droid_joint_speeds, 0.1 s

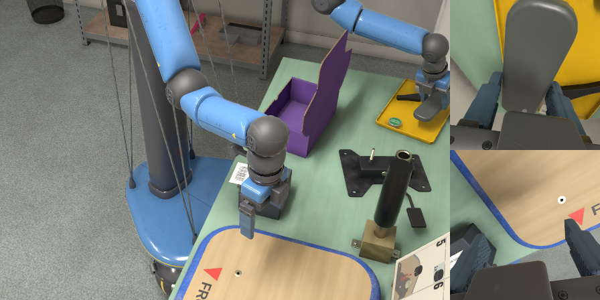R joints 19 29 84 0 -113 -19, 565 -386 192, 0 0 -100, 0 -100 0, 94. L joints 11 35 48 -18 -73 -100, 652 390 72, 14 33 -93, -99 7 -12, 56. Torso joints 704. Base. Camera 957 -997 1049, -46 57 -68, 78 63 0

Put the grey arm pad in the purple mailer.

[0.00, -0.01, 0.02, 0.00, -0.01, 0.00, 0.00, 0.00, 0.00, 0.00, 0.00, 0.00, 0.00, 0.49, 0.000, 0.000, 0.000, 0.00]
